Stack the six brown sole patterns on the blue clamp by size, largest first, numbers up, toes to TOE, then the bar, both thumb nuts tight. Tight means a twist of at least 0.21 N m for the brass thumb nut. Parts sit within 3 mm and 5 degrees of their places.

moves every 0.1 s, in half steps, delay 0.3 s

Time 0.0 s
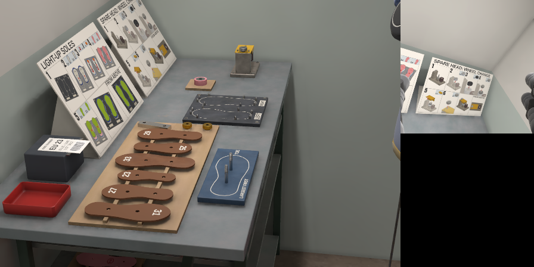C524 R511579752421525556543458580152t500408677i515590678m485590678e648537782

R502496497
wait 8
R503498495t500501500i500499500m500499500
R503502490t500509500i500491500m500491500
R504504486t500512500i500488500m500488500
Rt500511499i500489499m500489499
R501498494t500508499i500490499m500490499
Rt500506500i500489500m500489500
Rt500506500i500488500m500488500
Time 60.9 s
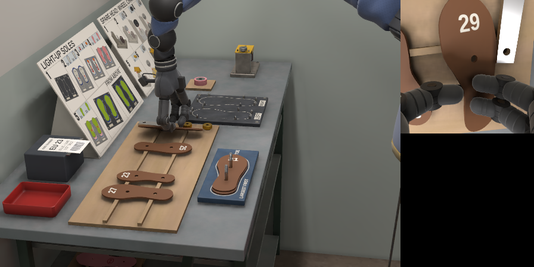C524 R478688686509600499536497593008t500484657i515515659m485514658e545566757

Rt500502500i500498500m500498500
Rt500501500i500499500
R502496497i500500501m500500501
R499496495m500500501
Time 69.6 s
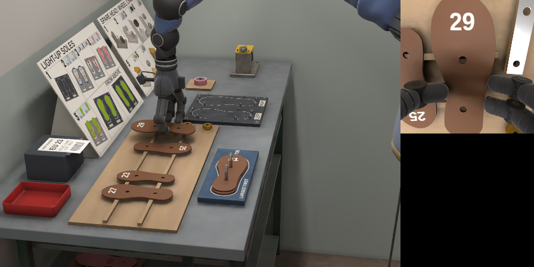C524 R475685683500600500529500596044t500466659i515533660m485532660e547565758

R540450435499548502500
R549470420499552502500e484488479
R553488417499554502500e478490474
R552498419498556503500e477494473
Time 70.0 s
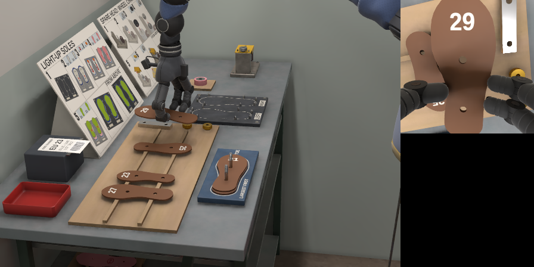C524 R479674676498600500553501585044t500466659i515533660m485532660e548560757

R551500421496556502500e476498474
R550498422496556502500e473498471
R551498421496556502500e470496464
R551498421496556502500e470496464
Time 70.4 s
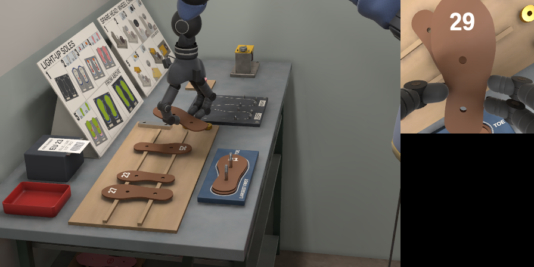C524 R488673661496600500579503562044t500466659i515533660m485532660e545558752

R552498419494554503500e470496457
R553498417494554503500e468492451
R555498414495554501500e464490442
R556500412495552501500e461490436
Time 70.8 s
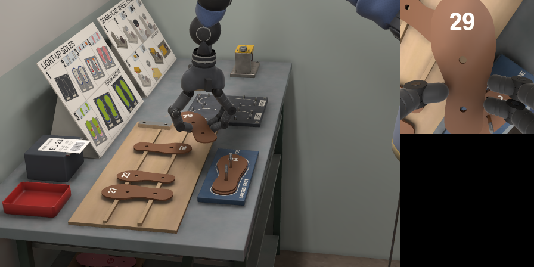C524 R498673645494600500596506526044t500466659i515533660m485532660e538556743

R555504414495548501500e460494433
R546514429495534501500e465502440
R534524450497520501500
R520528474
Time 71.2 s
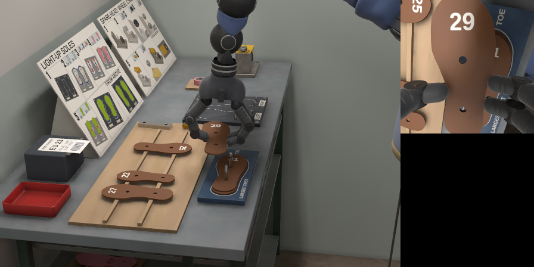C524 R509673627491600500599509487044t500466659i515533660m485532660e530553730

R508524491498502499500
R501512498
R503502499
hold
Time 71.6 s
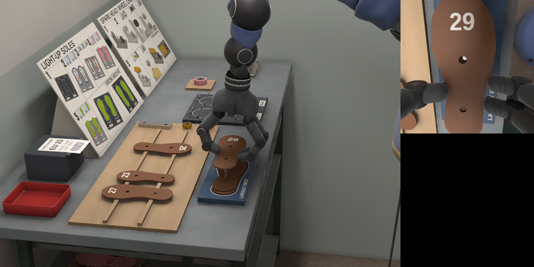C524 R515679618491600500596509474044t500466659i515533660m485532660e523554718

hold
R502500497
R502502497
R502504497
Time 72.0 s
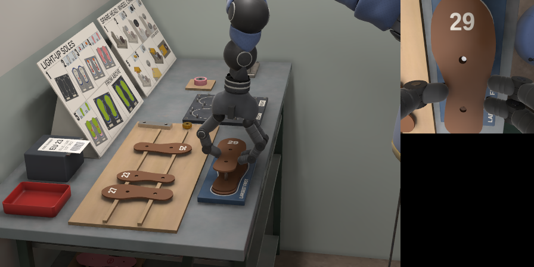C524 R515680618491600499596509474044t500466659i515533660m485532660e523555719

R501504498
R503504499
R503504499
hold
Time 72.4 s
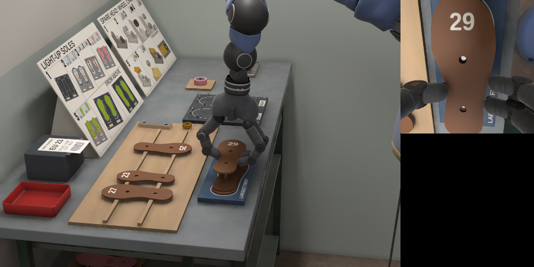C524 R515681618491600499596508474044t500466659i515533660m485532660e522555718

R501500498
hold
hold
R504490498
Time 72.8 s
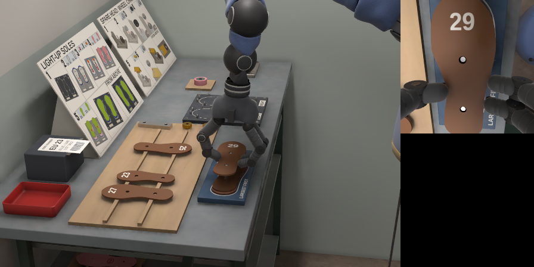C524 R515682618491600499596509474044t500466659i515533660m485532660e522556718

R504484498
hold
R501494498
hold
hold
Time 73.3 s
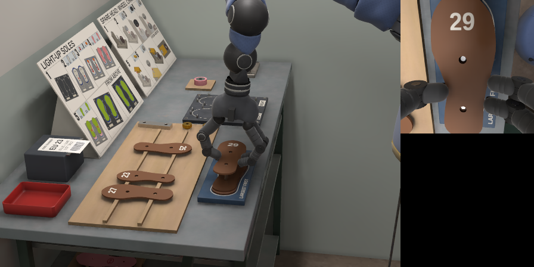C524 R515680618491600499596509474044t500466659i515533660m485532660e522555719

hold
R503498499
R503500499t500505498i500497500
R503502499
R503504499
